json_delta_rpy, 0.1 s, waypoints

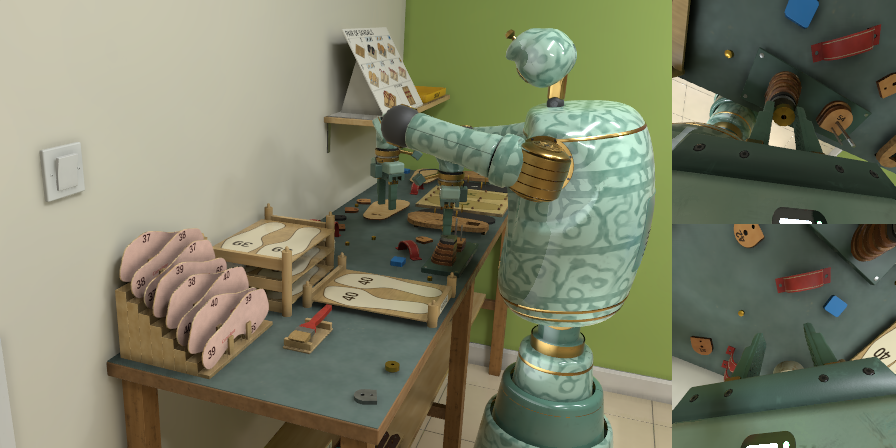R 498 -142 140, -3 -1 -100, -73 69 1, 52. L 312 -88 107, 0 1 -100, 27 -96 0, 27. Base. Camera -67 1599 645, 36 -88 -30, -92 -39 2

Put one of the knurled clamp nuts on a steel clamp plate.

{"right": {"position": {"x": -0.1, "y": 0.1, "z": 0.2}, "rotation": {"roll": -0.2, "pitch": -0.1, "yaw": 0.3}}, "left": {"position": {"x": 0.6, "y": -0.2, "z": -2.7}, "rotation": {"roll": -0.5, "pitch": 0.1, "yaw": 0.0}, "grip": 0.00}, "base": {"forward": 0.2, "left": 0.8, "turn_left": 0.0}}
